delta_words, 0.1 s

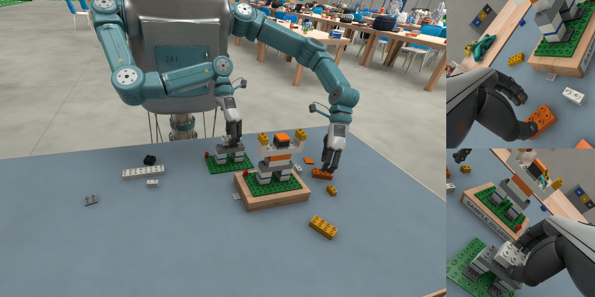R 50 413 654, 0 100 0, 29 0 -96, 25, tips 14 27 124, 23 68 125, 6 68 125. L 367 464 601, 0 100 0, 19 0 98, 40, tips 15 -19 124, 24 -74 125, 7 -75 125. Base. Camera 524, 3 57 82, 100 -6 0

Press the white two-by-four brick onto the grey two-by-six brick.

R down 7 away 3 close 15t502528490i499485495m499485494 L right 0t499501500i500500500m500500500 B500500500
